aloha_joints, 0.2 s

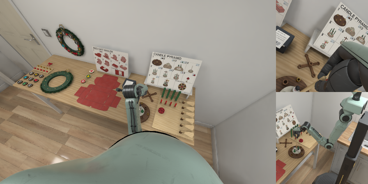R joints -26 8 127 -22 -101 25, 537 153 267, 3 -1 -100, 98 -18 3, 0, tips 19 46 148, 21 70 150, 8 54 75, -13 51 68. Torso joints 784. Base. Camera 101 23 936, 57 18 -80, 30 -95 0
[-0.452, 0.135, 2.214, -0.390, -1.763, 0.434, 0.00, 0.019, 0.046, 0.148, 0.021, 0.070, 0.150, 0.008, 0.054, 0.075, -0.013, 0.051, 0.068, 0.784, 0.000, 0.000, 0.000]

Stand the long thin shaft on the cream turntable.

[-0.452, 0.130, 2.210, -0.391, -1.754, 0.438, 0.00, 0.020, 0.059, 0.144, 0.023, 0.058, 0.145, 0.008, 0.054, 0.076, -0.013, 0.051, 0.068, 0.784, 0.000, 0.000, 0.000]
